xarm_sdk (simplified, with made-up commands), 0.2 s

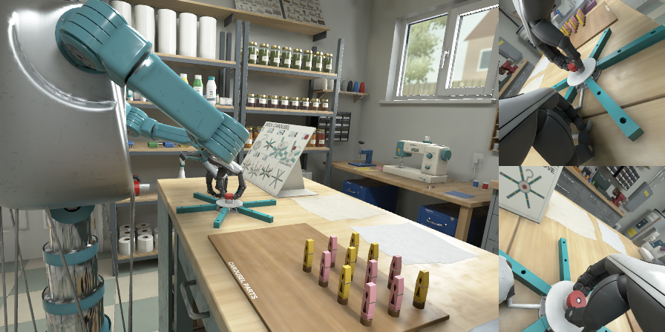R 431 -111 49, 0 1 -100, 61 -79 -1, 26, tips 16 26 124, 24 67 125, 7 68 125. L 462 17 -4, -1 0 -100, -23 97 0, 0, tips 17 -36 106, 19 -53 108, 7 -45 63. Base. Camera -95 -855 316, 62 76 -19, 78 -62 5
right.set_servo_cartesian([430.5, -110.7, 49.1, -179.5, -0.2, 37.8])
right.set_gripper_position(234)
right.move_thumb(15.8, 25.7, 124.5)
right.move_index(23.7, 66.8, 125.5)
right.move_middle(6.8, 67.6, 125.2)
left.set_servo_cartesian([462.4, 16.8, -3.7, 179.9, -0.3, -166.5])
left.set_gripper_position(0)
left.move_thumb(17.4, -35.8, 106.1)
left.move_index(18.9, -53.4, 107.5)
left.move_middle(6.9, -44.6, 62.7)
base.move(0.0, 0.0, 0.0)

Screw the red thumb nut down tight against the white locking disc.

right.set_servo_cartesian([431.0, -111.0, 49.0, -179.5, -0.2, 52.8])
right.set_gripper_position(254)
right.move_thumb(15.8, 25.4, 124.3)
right.move_index(23.7, 68.8, 125.5)
right.move_middle(6.8, 69.6, 125.2)
left.set_servo_cartesian([462.6, 17.5, -4.5, 179.9, -0.3, -166.4])
left.move_thumb(18.2, -40.1, 104.3)
left.move_index(20.1, -47.8, 104.0)
left.move_middle(6.9, -44.6, 62.6)
base.move(-0.1, -0.1, 0.0)
